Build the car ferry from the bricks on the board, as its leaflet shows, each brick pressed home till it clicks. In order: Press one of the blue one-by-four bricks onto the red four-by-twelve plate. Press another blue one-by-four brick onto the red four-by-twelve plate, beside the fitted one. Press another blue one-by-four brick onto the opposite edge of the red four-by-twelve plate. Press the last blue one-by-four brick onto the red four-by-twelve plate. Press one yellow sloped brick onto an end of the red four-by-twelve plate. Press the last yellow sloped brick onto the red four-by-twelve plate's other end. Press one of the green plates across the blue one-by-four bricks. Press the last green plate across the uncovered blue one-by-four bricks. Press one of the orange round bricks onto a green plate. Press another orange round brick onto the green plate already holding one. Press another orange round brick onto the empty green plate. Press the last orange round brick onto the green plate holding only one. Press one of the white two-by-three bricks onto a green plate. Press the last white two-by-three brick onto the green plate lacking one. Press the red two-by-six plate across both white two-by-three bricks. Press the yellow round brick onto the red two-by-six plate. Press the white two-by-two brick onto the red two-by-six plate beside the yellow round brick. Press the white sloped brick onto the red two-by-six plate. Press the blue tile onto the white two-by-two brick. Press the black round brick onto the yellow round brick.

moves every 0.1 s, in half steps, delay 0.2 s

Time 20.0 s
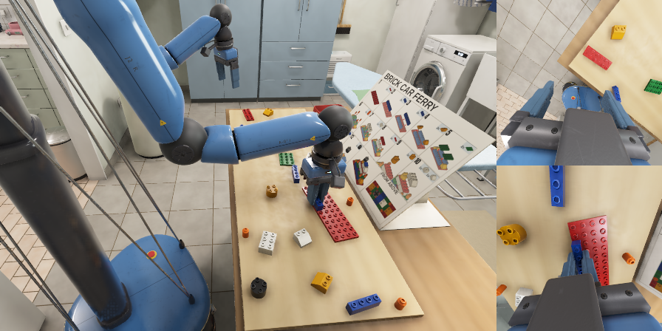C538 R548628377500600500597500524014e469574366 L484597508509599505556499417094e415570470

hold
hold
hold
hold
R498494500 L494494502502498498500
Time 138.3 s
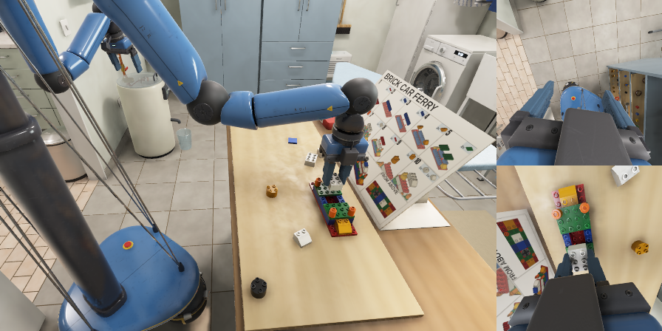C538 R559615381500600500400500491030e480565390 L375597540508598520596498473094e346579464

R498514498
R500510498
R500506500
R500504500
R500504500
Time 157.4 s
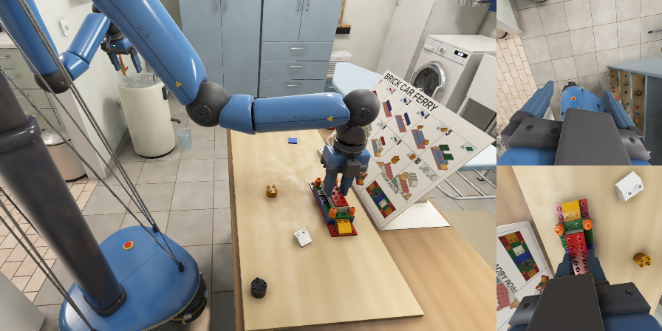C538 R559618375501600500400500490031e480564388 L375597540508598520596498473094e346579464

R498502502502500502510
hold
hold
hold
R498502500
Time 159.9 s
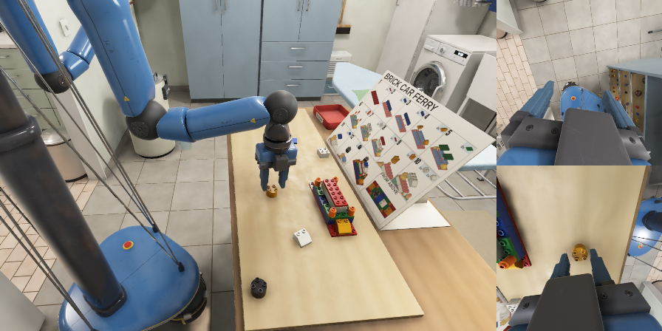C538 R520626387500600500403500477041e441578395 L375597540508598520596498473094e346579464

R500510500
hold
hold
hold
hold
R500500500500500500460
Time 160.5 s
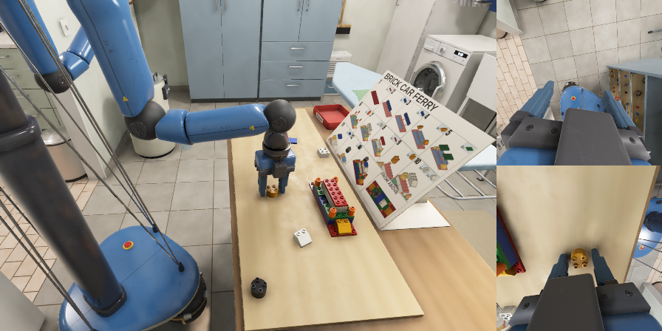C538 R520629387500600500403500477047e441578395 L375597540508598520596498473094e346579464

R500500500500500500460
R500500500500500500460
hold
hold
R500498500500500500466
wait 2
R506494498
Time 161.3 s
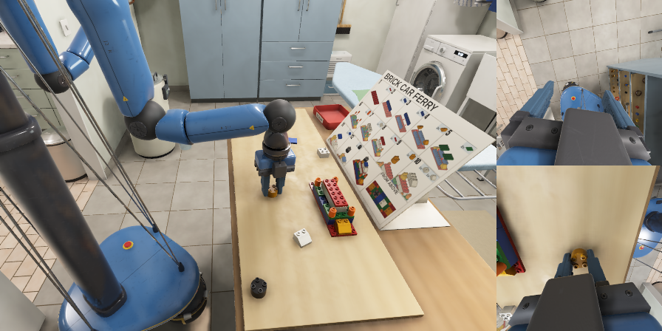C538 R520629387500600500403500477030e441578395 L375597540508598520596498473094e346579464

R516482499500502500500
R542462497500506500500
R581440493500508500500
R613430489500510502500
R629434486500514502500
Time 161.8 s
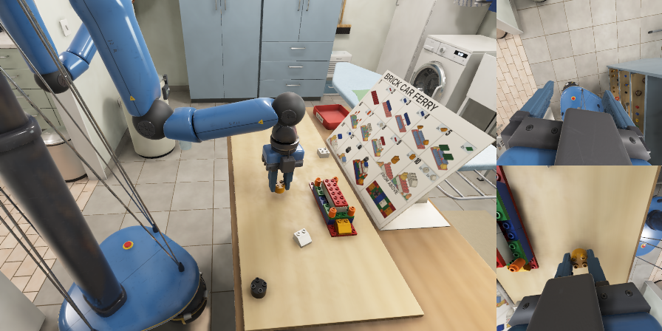C538 R527623386500600500402500480030e446578395 L375597540508598520596498473094e346579464

R619452487500512500500
R591480491500510498500
R554498495
R522506497500502498500
R504508500
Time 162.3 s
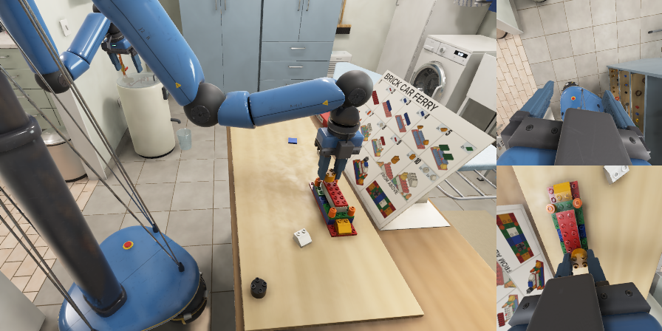C538 R557611383499600500400499490030e477566391 L376597540508598520596498473094e346579464

hold
hold
hold
R498506500
R498508500500498500500
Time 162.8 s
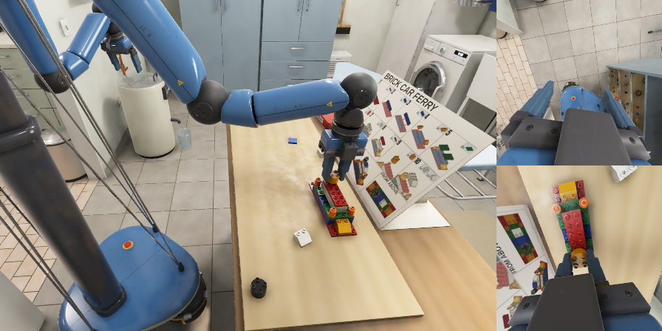C538 R558612383500600500400500491030e480565391 L375597540508598520596498473094e346579464

R498506500
R498504500
hold
R500504500
R500510500
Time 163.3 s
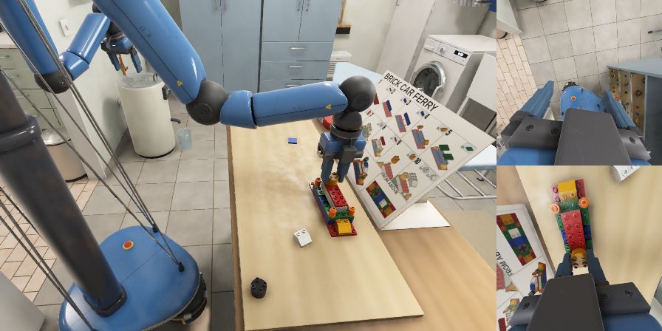C538 R558614383500600500401500490030e479565391 L375597540508598520596498473094e346579464

R500514500
R500520500
R500522500
R500510500
R500504500
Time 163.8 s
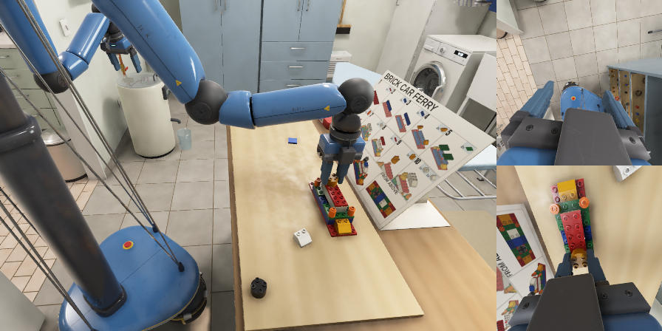C538 R558615383500600500401500490030e479565391 L375597540508598520596498473094e346579464

R500502500
hold
hold
R500502500500500500517
hold
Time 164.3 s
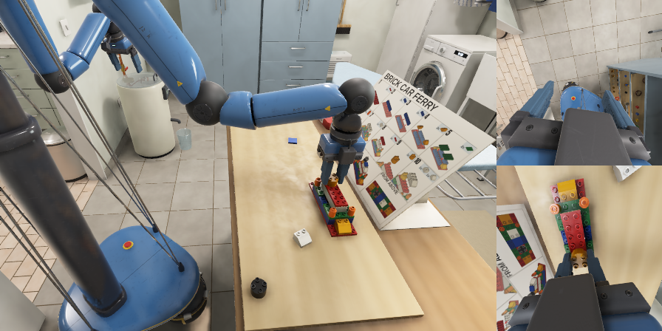C538 R558615383500600500401500490030e479565391 L375597540508598520596498473094e346579464

hold
hold
R500496500
R500484500
R500472506
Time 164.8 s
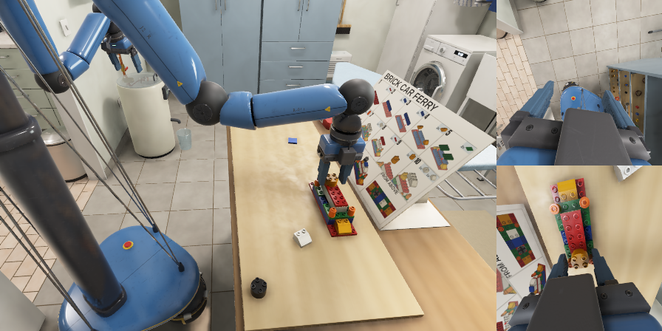C538 R558615383500600500401500490047e479565391 L375597540508598520596498473094e346579464

R504458530
R510454561500498500500
R518470595
R521498619500498500500
R522526632500496500500
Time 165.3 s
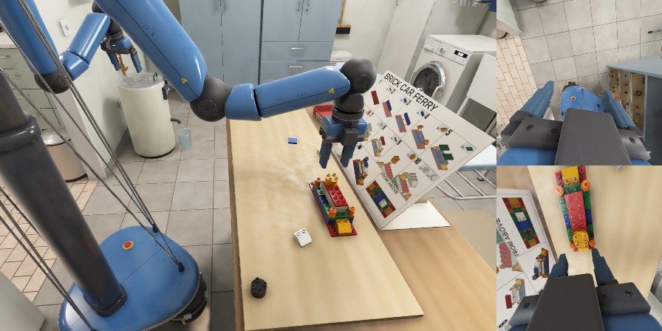C538 R560606393500600500401500489047e481564394 L375597540508598520596498473094e346579464

R522552632500496500500
R521568621502496500500
R518570607
R512552573
R506528536500498498500
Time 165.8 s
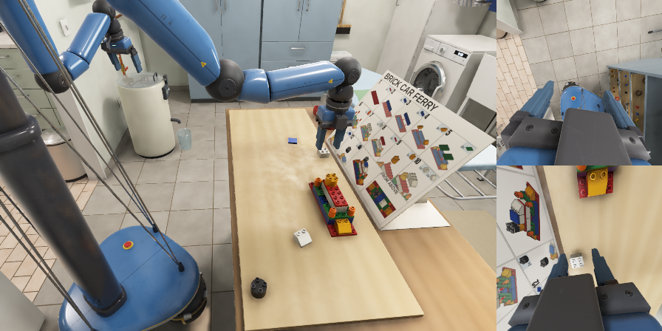C538 R566618428499600500401499486047e488558408 L375597540508598520596498473094e346579464

R501510512
R500502502
hold
hold
R500514500
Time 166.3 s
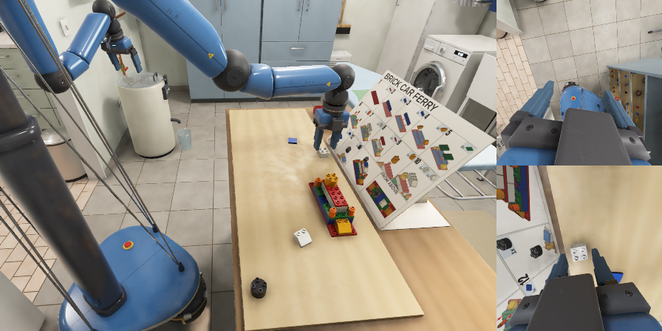C538 R567623435500600500401500485047e491554413 L375597540508598520596498473094e346579464

R500528502
R500526502
R500518500
hold
hold
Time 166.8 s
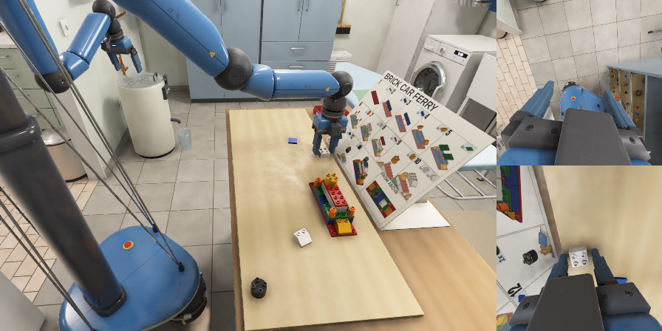C538 R567629436500600500401500485047e492553414 L375597540508598520596498473094e346579464

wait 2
R500500500500500500460
R500500500500500500460
R500500500500500500460
hold
R500498500500500500464
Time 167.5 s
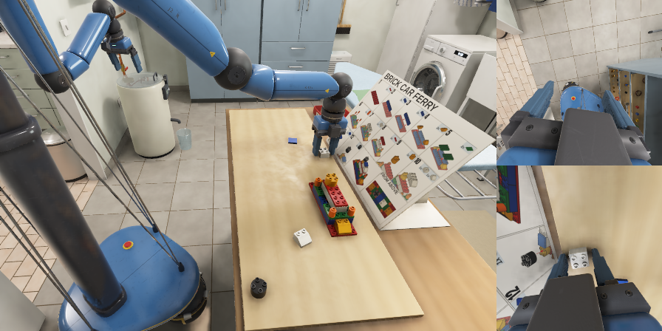C538 R567629435500600500401500485036e492553414 L375597540508598520596498473094e346579464

hold
R500498498
R499490490
R496478474
R492454437
R486430401500504500500
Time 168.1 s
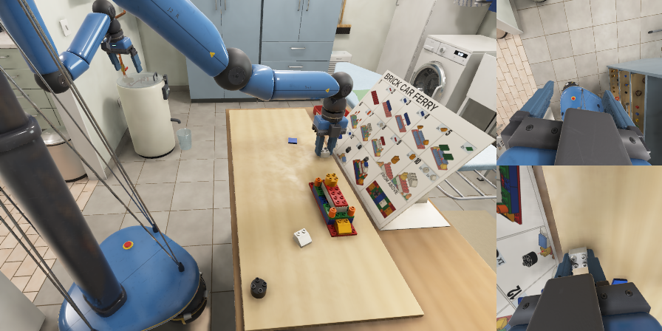C538 R567627434500600500401500485030e491555412 L375597540508598520596498473094e346579464

R483416377
R482416365500504502500
R482434363500504502500
R482460365500504502500
R484486373498504502500
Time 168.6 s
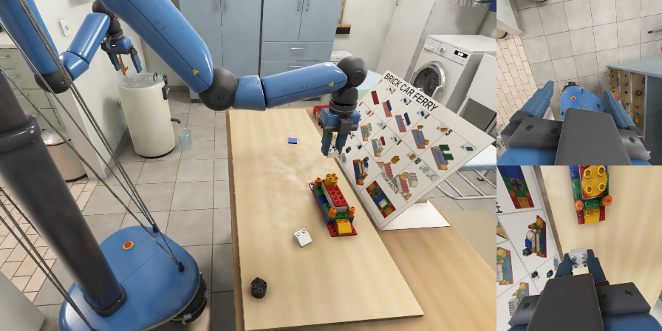C538 R563607404501600501401501488030e483562397 L375597540508598520596498473094e346579464

R485508389498504502500
R488518425
R494518460
R499510484
hold
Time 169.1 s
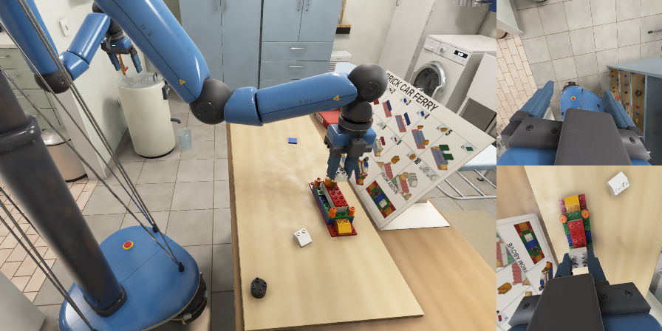C538 R559607376499600501400500490030e481563388 L375597540508598520596498473094e346579464

hold
hold
R500512500
R498524502
R498522504
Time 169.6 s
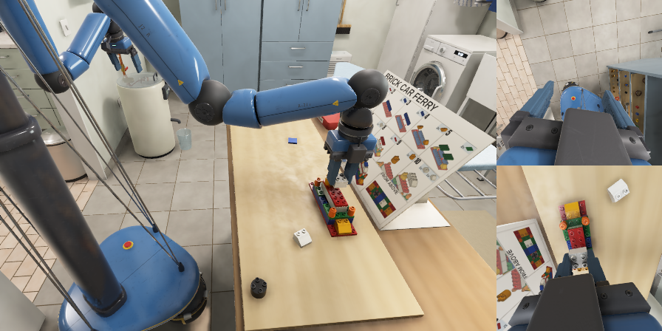C538 R559608375500600500400500490030e481563388 L375597540508598520596498473094e346579464

R500514504
R500510502
R500508500
hold
R500502500
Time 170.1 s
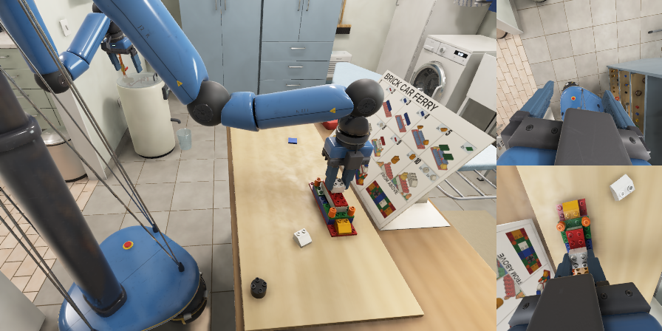C538 R559613375500600500400500490030e480564388 L375597540508598520596498473094e346579464

R500504500
R500504500
R500508500
R500514500
R500518500
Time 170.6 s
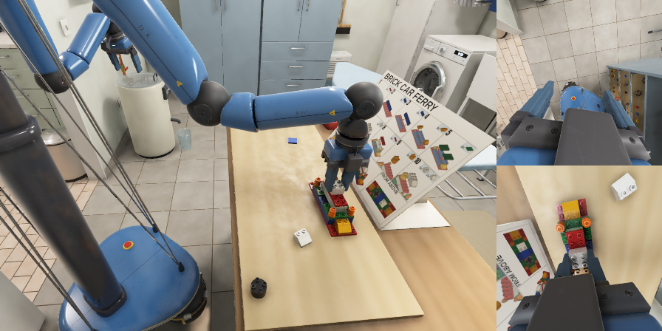C538 R559614375500600500400500490030e480564388 L375597540508598520596498473094e346579464

R500520500
R500510500
R500502500
R500500500
hold
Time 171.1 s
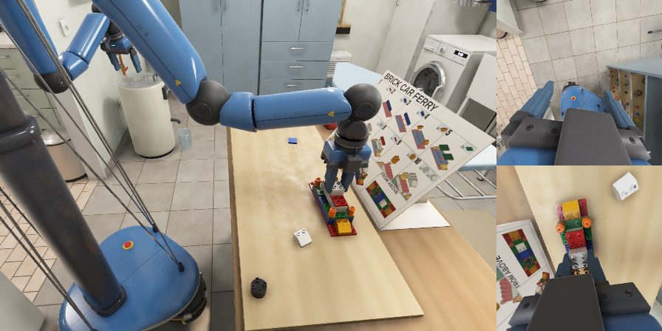C538 R559615375500600500400500490030e480564388 L375597540508598520596498473094e346579464

hold
hold
R498500500500500500517
hold
hold
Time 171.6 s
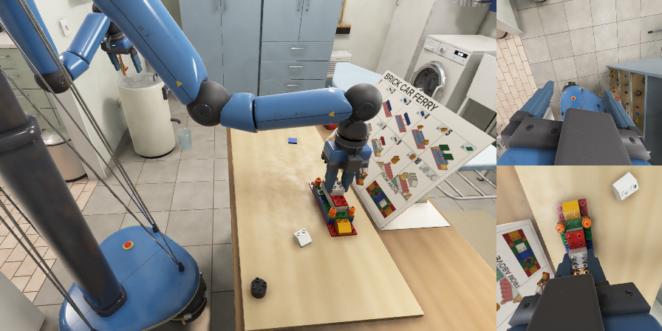C538 R559615375500600500400500490030e480564388 L375597540508598520596498473094e346579464

hold
hold
hold
R500492500
R500482500
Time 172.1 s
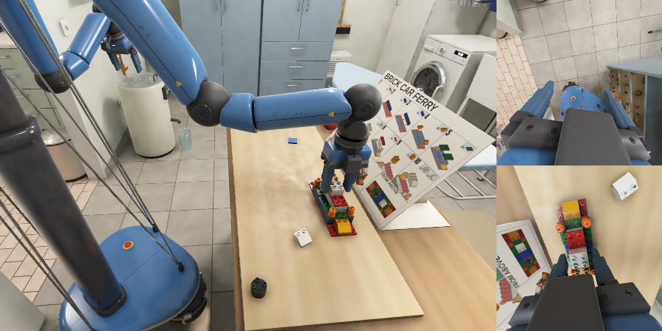C538 R558615375500600500400500490047e480564388 L375597540508598520596498473094e346579464

R500472500
R498470498
R489478485500494500500
R472490466500486500500
R453506441500476500500
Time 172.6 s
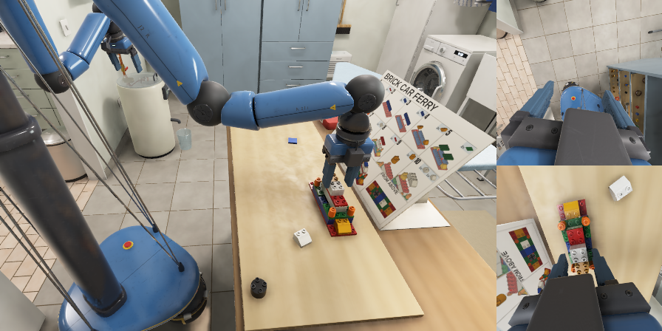C538 R558609375500600500401500490047e480564388 L375597540508598520596498473094e346579464

R433524418500466500500
R423544407500462500500
R427562411500462502500
R444558431500470502500
R468540460500484500500
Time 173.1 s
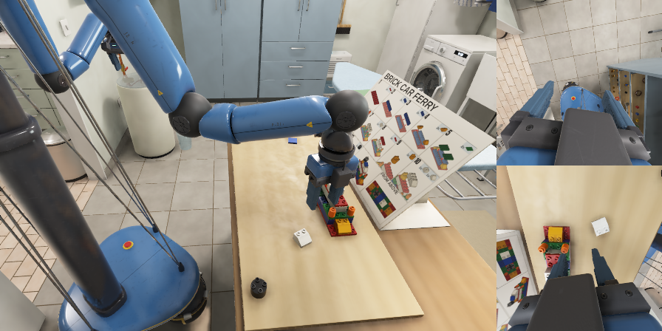C538 R542616355500600500407500462047e467570382 L375597540508598520596498473094e346579464

R487520483498492500500
hold
R498500500
hold
hold
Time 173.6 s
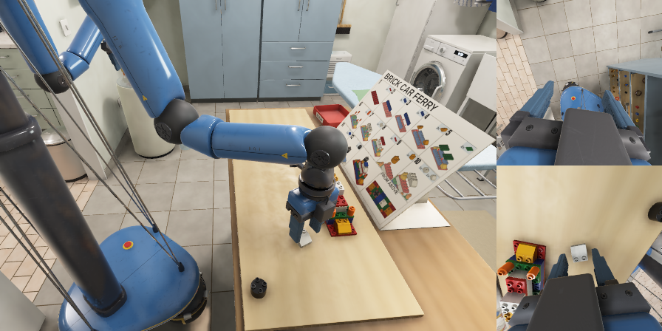C538 R535623347500600500413500451047e463572381 L375597540508598520596498473094e346579464

R500514500500502500500
R500528500500504500500
R500528500
R500518500
R500508500
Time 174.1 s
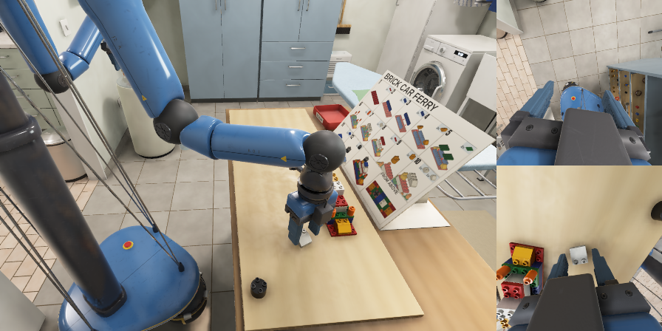C538 R535627347500600500412500453047e463572381 L375597540508598520596498473094e346579464

R500502500
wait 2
R500500500500500500460
R500500500500500500460
R500500500500500500460
hold
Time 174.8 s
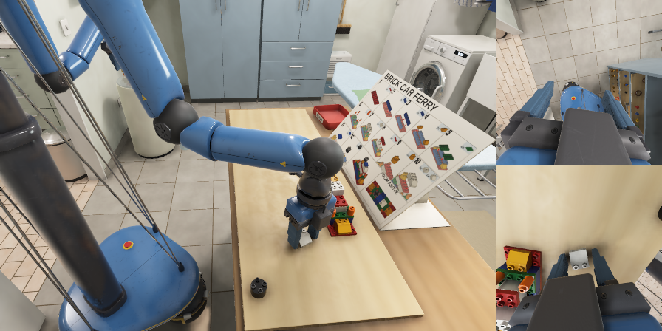C538 R535629347500600500412500453047e463572381 L375597540508598520596498473094e346579464

R500498500500500500465
hold
R500494500
R500486500500502500500
R513464511500508500500
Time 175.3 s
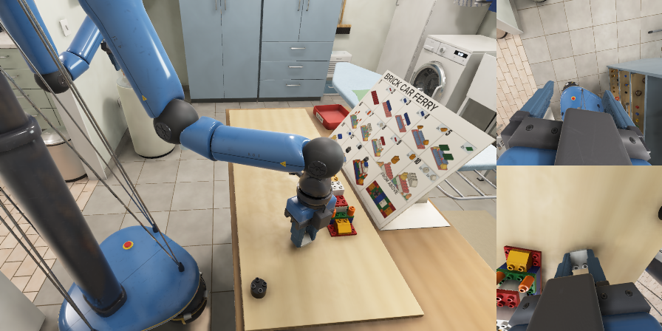C538 R535629347500600500412500453030e463572381 L375597540508598520596498473094e346579464

R536438528500516500500
R563422548500528500500
R586420569502540500500
R588434571502542500500
R571460556500534500500
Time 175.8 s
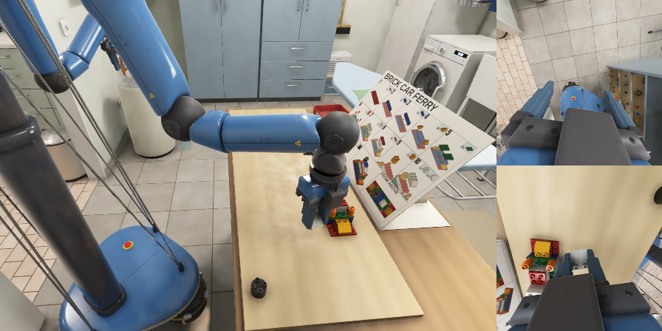C538 R543616353500600499406500465030e469569382 L375597540508598520596498473094e346579464

R546484537500522500500
R519500515
R504506502
hold
hold
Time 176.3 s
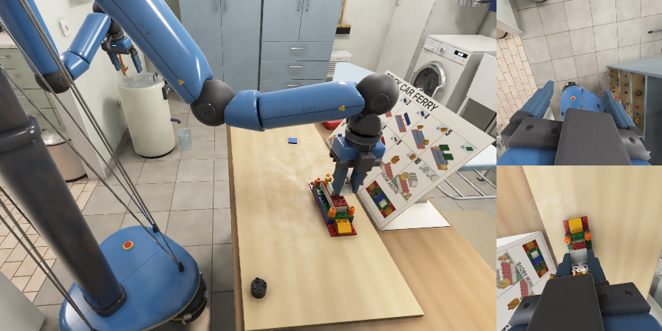C538 R560607366500600500400499490030e483562384 L375597540508598520596498473094e346579464

hold
R500512502500502500500
R498524502
R496524502
R498516502
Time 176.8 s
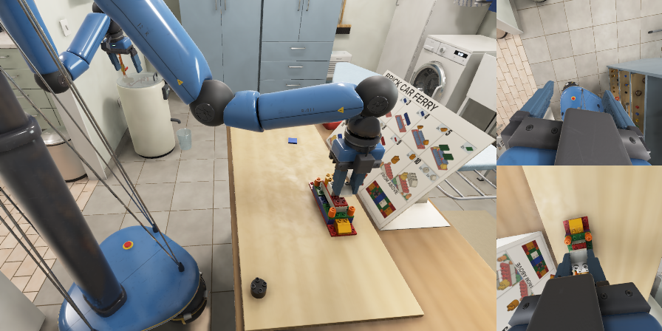C538 R560609366500600500400500491030e482562384 L375597540508598520596498473094e346579464

R500510502
R500506502
R500504500
R500504500
R500504500
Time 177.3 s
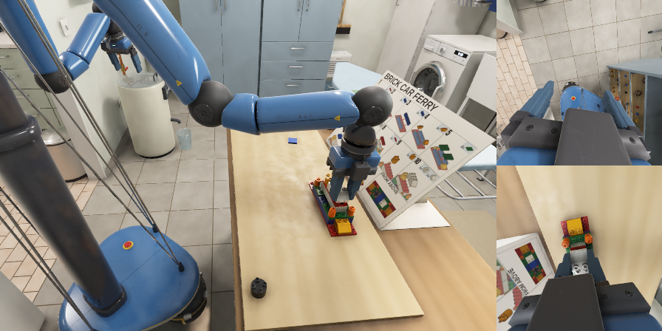C538 R559613367500600500400500491030e482562385 L375597540508598520596498473094e346579464

R498504500
R498508500
R498514500
R498518500
R500520500
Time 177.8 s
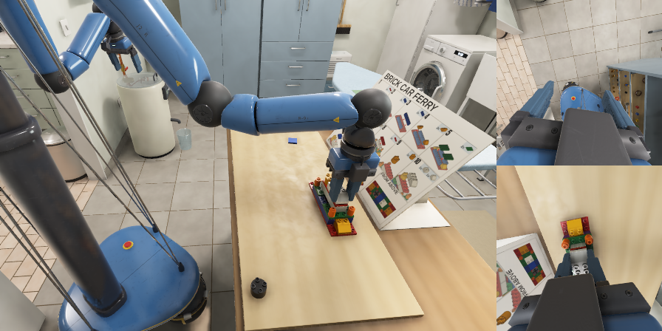C538 R559614367500600500400500491030e482562385 L375597540508598520596498473094e346579464

R500510500
R498502500
hold
R500500500
hold
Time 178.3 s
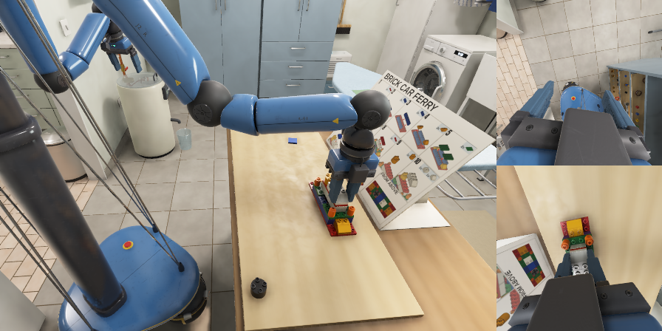C538 R559615367500600500400500491030e482563385 L375597540508598520596498473094e346579464

hold
R500500500500500500517
hold
hold
hold
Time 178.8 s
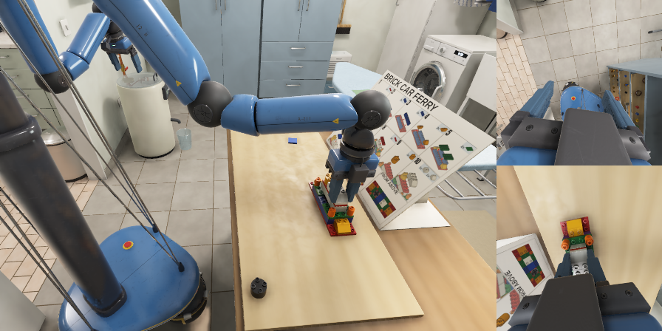C538 R559615367500600500400500491030e482563385 L375597540508598520596498473094e346579464

hold
hold
R500494500
R500482500
R498472504
R497470514
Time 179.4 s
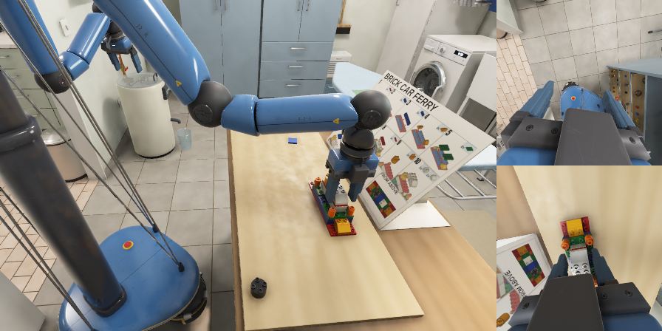C538 R559614367500600500400500491047e482563385 L375597540508598520596498473094e346579464

R491478544500502500500
R485490579500506500500
R481498609500508500500
R478498627500510500500
R476498631502510502500
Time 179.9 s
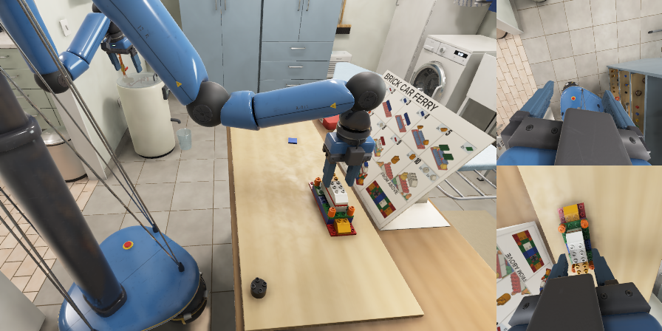C538 R558609377500600500400500493047e480564389 L375597540508598520596498473094e346579464

R476500631502510502500
R478500631500510500500
R478502633500510500500
R478510633502510500500
R476522635502510500500
